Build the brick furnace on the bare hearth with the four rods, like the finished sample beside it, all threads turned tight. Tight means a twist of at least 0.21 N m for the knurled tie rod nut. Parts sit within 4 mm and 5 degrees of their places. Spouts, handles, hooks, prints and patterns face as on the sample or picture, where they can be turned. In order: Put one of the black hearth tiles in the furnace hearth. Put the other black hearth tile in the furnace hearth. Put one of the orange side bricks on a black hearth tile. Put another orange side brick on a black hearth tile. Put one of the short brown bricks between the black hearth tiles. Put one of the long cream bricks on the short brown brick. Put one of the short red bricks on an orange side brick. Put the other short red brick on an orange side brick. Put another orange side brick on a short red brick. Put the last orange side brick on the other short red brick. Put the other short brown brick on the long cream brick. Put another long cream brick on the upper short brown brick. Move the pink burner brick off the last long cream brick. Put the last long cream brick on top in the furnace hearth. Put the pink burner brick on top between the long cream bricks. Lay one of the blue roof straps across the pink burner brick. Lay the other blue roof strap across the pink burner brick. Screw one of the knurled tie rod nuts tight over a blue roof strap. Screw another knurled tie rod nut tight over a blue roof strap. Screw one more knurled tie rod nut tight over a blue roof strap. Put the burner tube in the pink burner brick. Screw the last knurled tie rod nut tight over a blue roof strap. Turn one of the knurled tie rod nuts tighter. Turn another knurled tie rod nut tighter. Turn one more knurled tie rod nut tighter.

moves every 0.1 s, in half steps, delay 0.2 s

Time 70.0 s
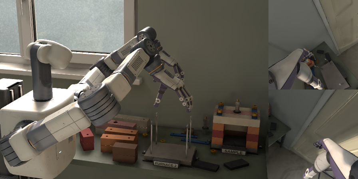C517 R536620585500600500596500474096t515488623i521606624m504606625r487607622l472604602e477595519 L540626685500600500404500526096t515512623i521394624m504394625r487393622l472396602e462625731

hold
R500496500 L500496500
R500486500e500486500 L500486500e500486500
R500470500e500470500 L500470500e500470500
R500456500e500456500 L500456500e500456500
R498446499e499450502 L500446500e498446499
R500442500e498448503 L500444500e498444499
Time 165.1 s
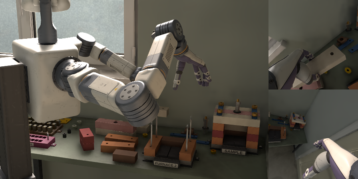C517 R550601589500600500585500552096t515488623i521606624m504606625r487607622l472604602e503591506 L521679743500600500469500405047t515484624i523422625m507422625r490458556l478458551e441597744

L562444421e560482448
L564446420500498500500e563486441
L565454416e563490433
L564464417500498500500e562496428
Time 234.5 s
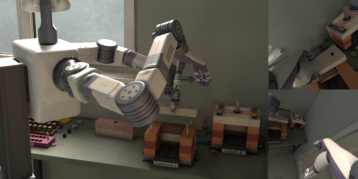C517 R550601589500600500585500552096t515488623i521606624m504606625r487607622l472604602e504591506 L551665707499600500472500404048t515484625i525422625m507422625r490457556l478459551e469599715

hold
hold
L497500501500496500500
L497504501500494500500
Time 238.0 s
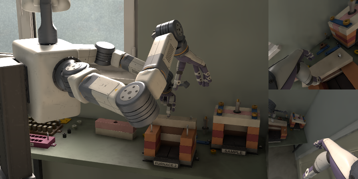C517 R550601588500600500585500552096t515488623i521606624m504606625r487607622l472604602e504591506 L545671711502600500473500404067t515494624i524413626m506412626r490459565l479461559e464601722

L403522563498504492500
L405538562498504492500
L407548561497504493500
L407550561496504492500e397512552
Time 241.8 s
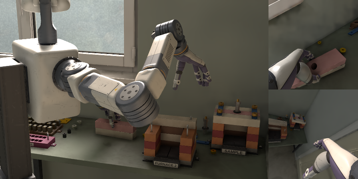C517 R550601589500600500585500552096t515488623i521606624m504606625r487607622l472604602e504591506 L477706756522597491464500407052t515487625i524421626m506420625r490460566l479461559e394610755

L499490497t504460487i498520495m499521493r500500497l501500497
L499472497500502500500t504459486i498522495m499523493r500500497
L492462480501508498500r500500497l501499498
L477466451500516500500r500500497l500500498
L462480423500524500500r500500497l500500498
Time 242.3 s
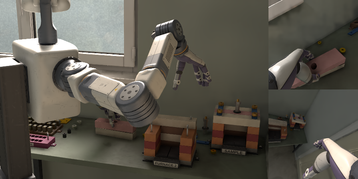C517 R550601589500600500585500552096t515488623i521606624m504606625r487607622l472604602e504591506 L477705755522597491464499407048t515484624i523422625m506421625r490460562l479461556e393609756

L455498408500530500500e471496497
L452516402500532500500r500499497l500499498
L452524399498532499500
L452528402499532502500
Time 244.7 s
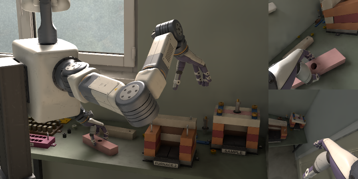C517 R550601589500600500585500552096t515488623i521606624m504606625r487607622l472604602e504591506 L459716717516597484427500431048t515484624i523422625m506422625r490457556l478458551e388617753

Lt500489499i500506500m500506499
L500498500t500501500i500499500m500499500
Lt500503500i500497500m500497500
Lt500504500i500495500m500495500
Lt500512499i500488499m500489499r500502504l500501504
Lt500509500i500492500m500493500r500501503l500501503
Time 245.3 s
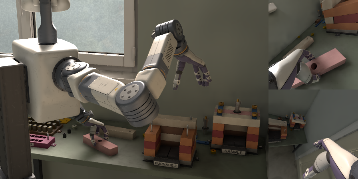C517 R550601589500600500585500552096t515488623i521606624m504606625r487607622l472604602e504591506 L459716717516597484427500431052t515487625i524420625m506419626r490457556l478458551e388617753

Lt500504500i500498500m500497500r500502507l501502506
Lt500499500r500501504l500500503
Lt500498500r500500504l500500503
L500494500m500501500r500500502l500500502
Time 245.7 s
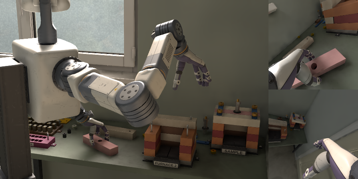C517 R550601589500600500585500552096t515488623i521606624m504606625r487607622l472604602e504591506 L459716717516597484427500431071t515496624i524410625m506411625r490458559l478460554e387617753

L500476500t500499500r500500502
L502456504500498500500
L512446522502492504500r500500502l501500501
L523450546506484506500r500501501e502466508
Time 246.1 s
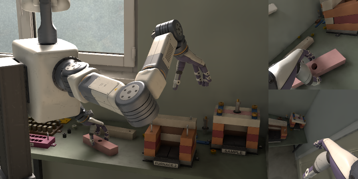C517 R550601589500600500585500552096t515488623i521606624m504606625r487607622l472604602e504591506 L459714717516597484427500431067t515494624i524413625m506412626r490459564l478460558e387616753

L537468575508476510500r500501501e526474508
L548486594510468514500l500501501e542482509
L555494606511464517500e553490506
L556494604509466515500e560490503
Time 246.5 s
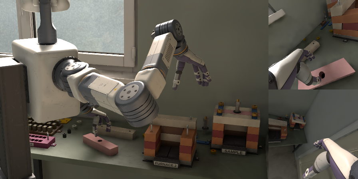C517 R550601589500600500585500552096t515488623i521606624m504606625r487607622l472604602e504591506 L463705725514598488434500424066t515494624i524413625m506412626r490460566l479460559e387610755

L553496602509466515500e561492502
L548498594508468513500e563496498
L533508562505478511500
L517518533504490505500
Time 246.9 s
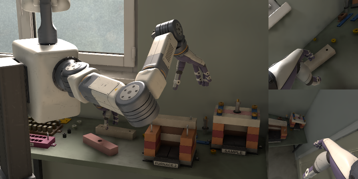C517 R550601589500600500585500552096t515488623i521606624m504606625r487607622l472604602e504591506 L473704747505600497455499411066t515494624i524413625m506412626r490460566l479461560e398608756

L505516511503496502500
hold
hold
hold
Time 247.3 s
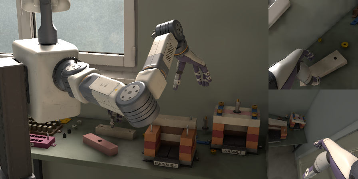C517 R550601589500600500585500552096t515488623i521606624m504606625r487607622l472604602e504591506 L478706756500600500464500407066t515494624i524413625m506412626r490460566l479461560e405609755

hold
L500516500500504500500
L500530500500506500500
L500536500500506500500
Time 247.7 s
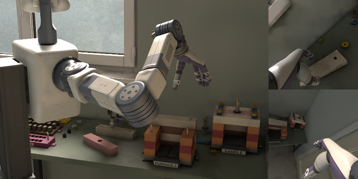C517 R550601589500600500585500552096t515488623i521606624m504606625r487607622l472604602e504591506 L478706755500600500464500407066t515494624i524413625m506412626r490460566l479461560e405609755

L502532501500504500500
L500530500
L501528498
hold
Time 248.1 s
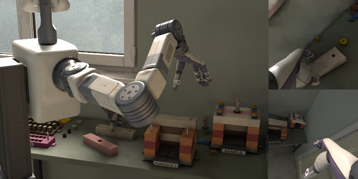C517 R550601589500600500585500552096t515488623i521606624m504606625r487607622l472604602e504591506 L478712756500600500461500408066t515494624i524413625m506412626r490460566l479461560e406612754

L500506500
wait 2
Lt500495500i500505500m500505500
hold
Lt500495500i500505500m500505500
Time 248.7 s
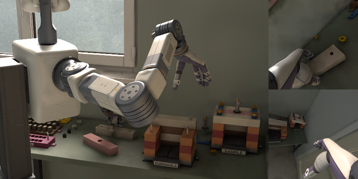C517 R550601589500600500585500552096t515488623i521606624m504606625r487607622l472604602e504591506 L478716755500600500461500408066t515494624i524413625m506412626r490460566l479461560e407615754

Lt500495500i500505500m500505500
Li500505500m500505500
Lt500496500i500505500m500505500
L500500500t500501500i500499500m500500499
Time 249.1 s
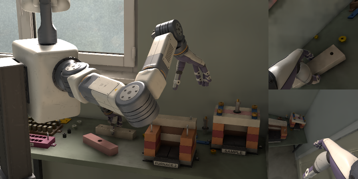C517 R550601589500600500585500552096t515488623i521606624m504606625r487607622l472604602e504591506 L478716755500600500461500408055t515488624i524419625m506418626r490460566l479461560e407615754

Lt501485498i499506499m500507498r500500499l500499499
Lt502469494i499514498m500514496r500500497l501500497
Lt504458487i498521496m499520494
L500490500t503460488r500500497l501499497
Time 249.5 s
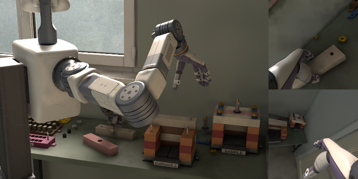C517 R550601589500600500585500552096t515488623i521606624m504606625r487607622l472604602e504591506 L478716755500600500461500408050t515486624i524421625m506421625r490460566l478461559e407615754

L501470498t504459486i498523495m499522493r500500497l501500497
L510444492r500500497l501500498e493470507
L518420480r500500497l500500498e496456509
L525406469500498500500
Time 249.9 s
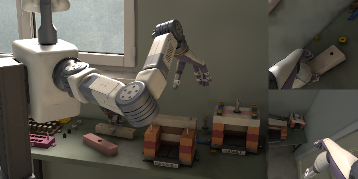C517 R550601589500600500585500552096t515488623i521606624m504606625r487607622l472604602e504591506 L478713755500600500461500408048t515484624i524421625m506421625r490460561l479461555e406614754

L532396461r500499497l500500498
L537394458
L540396454500498500500l500499498e526462500
L543400449e537458498
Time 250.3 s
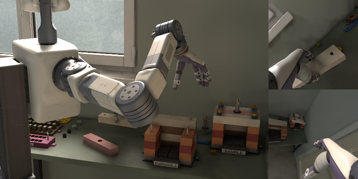C517 R550601589500600500585500552096t515488623i521606624m504606625r487607622l472604602e504591506 L483694749500600500462500408047t515484624i524421625m506421625r491460558l479461553e407606755

L549406444500498500500r499499499e553462492
L553414437499498502500e561470487
L560420430499496502500t503459486l500499499e574470482
L563432426r500499499e583474476
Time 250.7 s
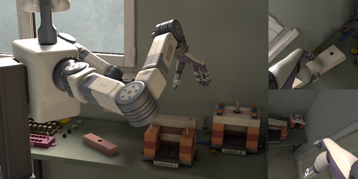C517 R550601589500600500585500552096t515488623i521606624m504606625r487607622l472604602e504591506 L491677741500600500463500407047t515484624i524421625m506421625r490459557l479460552e413598755

L569440421500496500500e588480467
L569448416500496500500e592484458
L572454416500496500500e595484450
L573456414500496500500e592482443
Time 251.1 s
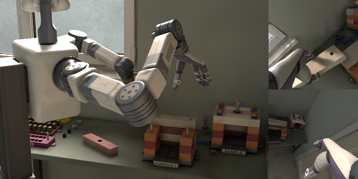C517 R550601589500600500585500552096t515488623i521606624m504606625r487607622l472604602e504591506 L505662724500600500466500406047t515484624i524421625m506421625r490458556l478459551e429594750

L573456414e589486437
L571464413500496500500e588488428
L573472414
L574492412501496498500
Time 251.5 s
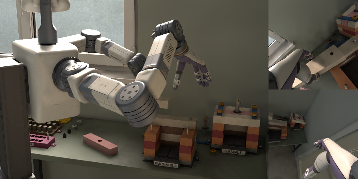C517 R550601589500600500585500552096t515488623i521606624m504606625r487607622l472604602e504591506 L519654707499600500468500405047t515484624i524421625m506421625r490458556l478459551e448591739

L574516412499496497500
L568538418e568528411
L564550425500496500500e558536409
Re500500500 L550548442e539550425
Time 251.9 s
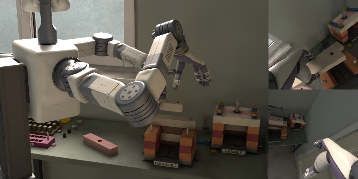C517 R550601589500600500585500552096t515488623i521606624m504606625r487607622l472604602e504591506 L534654690500600500471500404047t515484624i524421625m506421625r490458556l478459551e464592723

L529544464e521556454
L510528488e504542483
L501516498
hold
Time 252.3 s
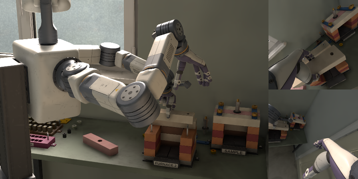C517 R550601588500600500585500552096t515488623i521606624m504606625r487607622l472604602e504591506 L543664679499600500472500404047t515484624i524421625m506421625r490458556l478459551e473601708

hold
hold
hold
hold
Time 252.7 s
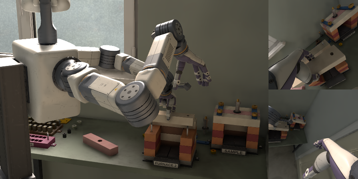C517 R550601589500600500585500552096t515488623i521606624m504606625r487607622l472604602e504591506 L543665679499600500472500404047t515484624i524421625m506421625r490458556l478459551e473604707

L497504501498498499500
L497510501e497518501
L498514499e494526501
L500518500501500498500e497528498
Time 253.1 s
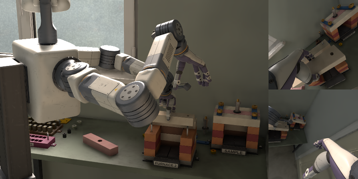C517 R550601589500600500585500552096t515488623i521606624m504606625r487607622l472604602e504591506 L543666679500600499473499404047t515484624i524421625m506421625r490458556l478459551e472604707

L500530500t504459486m499521494r500499500
L498544499
L498550499
L499546497
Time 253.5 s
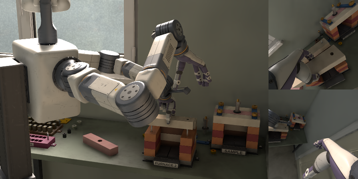C517 R550601589500600500585500552096t515488623i521606624m504606625r487607622l472604602e504591506 L543671679501600500473500404047t515484624i524421625m506421625r490458556l478459551e472610707

L499534497e498532489
L498522499e494532494
L498510499e494522498
Le498508499
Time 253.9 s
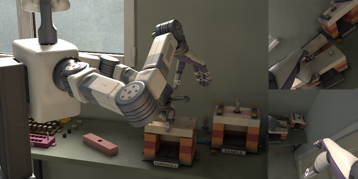C517 R550601589500600500585500552096t515488623i521606624m504606625r487607622l472604602e504591506 L543680679500600500473500404047t515484624i524421625m506421625r490457556l478459551e471615705

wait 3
L500500500t503469492i498517497m500516496
Lt501489498i499506499m500506499
Lt500501500i500499500m500499500
Lt500503500i500497500m500497500
Lt500504500i500495500m500495500
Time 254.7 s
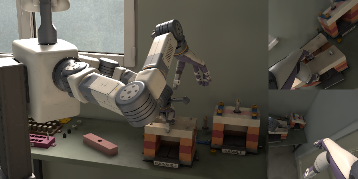C517 R550601589500600500585500552096t515488623i521606624m504606625r487607622l472604602e504591506 L543681679501600500473500404049t515485624i524421625m506421625r490457556l478459551e470618705

Lt500517499i500483500m500483500r500501502l500500503
Lt500525499i500475499m500475500r500502506l500501503
Lt500522498i500481498r500501504l501502506
Lm500490499l500501503
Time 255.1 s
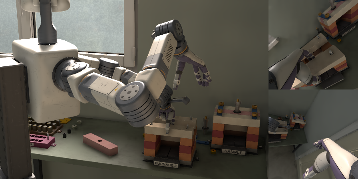C517 R550601589500600500585500552096t515488623i521606624m504606625r487607622l472604602e504591506 L543681679501600500473500404073t515496624i524408626m506408626r490458557l478459552e470618705

Lt500503500r500500502
Ll500500502
Lr500500502
L500498500r500500502
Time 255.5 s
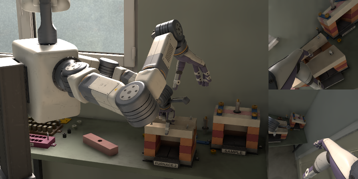C517 R550601589500600500585500552096t515488623i521606624m504606625r487607622l472604602e504591506 L543681679501600500473500404096t515513623i523398626m506393625r490459562l478460556e470618705

Lr500500502l501500502
L500494500r500500502
L497480501
L493466503500504500500r500501501l500501501
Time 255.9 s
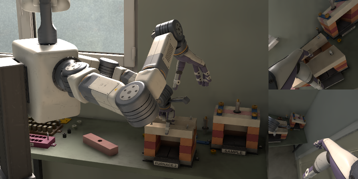C517 R550601589500600500585500552096t515488623i521606624m504606625r487607622l472604602e504591506 L543680679501600500473500404096t515512623i523398626m506393625r490459564l479460559e470618705

L480458506500516500500r500501501
L465460513499530502500e476472563
L455464518500538500500e465470575
L452468519500540500500e462470573
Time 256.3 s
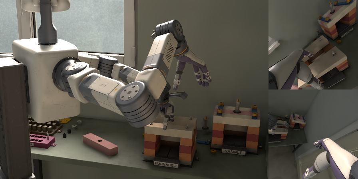C517 R550601589500600500585500552096t515488623i521606624m504606625r487607622l472604602e504591506 L540674680501600500466500406096t515512623i523398626m506393625r490460566l479461560e469616709

L450472518500540500500
L451476516499540502500
L450484518499540502500
L450492518499540502500
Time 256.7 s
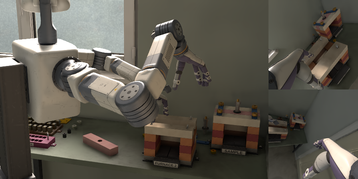C517 R550601589500600500585500552096t515488623i521606624m504606625r487607622l472604602e504591506 L531668683501600500442500419096t515512623i523398626m506393625r490460566l479461560e462610723

L452498519500540500500
L452504519500540500500
L452510519500540500500e439488549
L452512519500540500500
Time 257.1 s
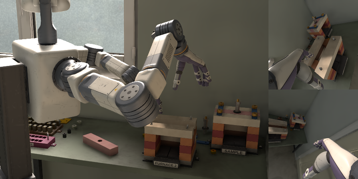C517 R550601589500600500585500552096t515488623i521606624m504606625r487607622l472604602e504591506 L522666686500600499424500435096t515512623i523398626m506393625r490460566l479461560e451608735

L453514517500540500500
L451514516499540502500
L450516518499540502500
L452514519500540500500
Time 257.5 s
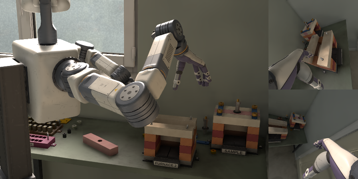C517 R550601589500600500585500552096t515488623i521606624m504606625r487607622l472604602e504591506 L511669690500600500407500462096t515512623i523398626m506393625r490460566l479461560e438606745

L452514519500540500500
L452514519500540500500e430484526
L452514519500540500500e433478523
R500500500 L451514516500540500500
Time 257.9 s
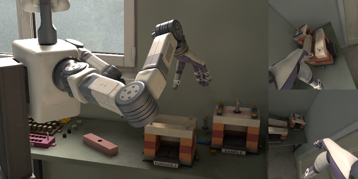C517 R550601589500600500585500552096t515488623i521606624m504606625r487607622l472604602e504591506 L502671694500600500401500489096t515512623i523398626m506393625r490460566l479461560e424605751

L452518519499540502500
L452522519499540502500
L452530519500540500500
L453538517500540500500
